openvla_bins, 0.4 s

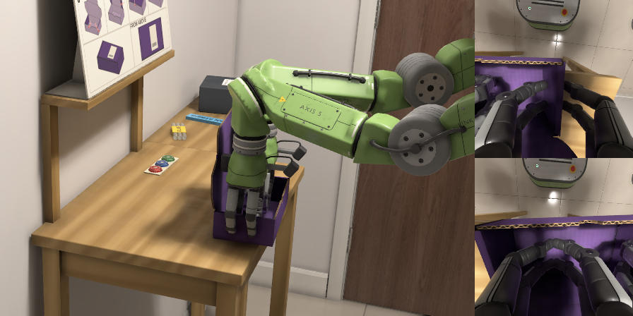R 36 95 1587, -7 95 31, -19 29 -94, 0, tips 18 -5 144, 18 4 145, -18 4 145, -18 -5 145. L 13 123 1466, -6 92 38, -19 37 -91, 20, tips 18 19 145, 18 -17 144, -18 -17 145, -18 19 145. Base. Camera 1498, 6 -93 -36

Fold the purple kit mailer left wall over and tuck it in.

128 128 128 128 128 128 1 128 128 128 128 128 128 128 128 128 128 128 128 128 133 128 123 127 128 6 128 123 127 128 132 127 128 132 127 128 122 127 128 128 128
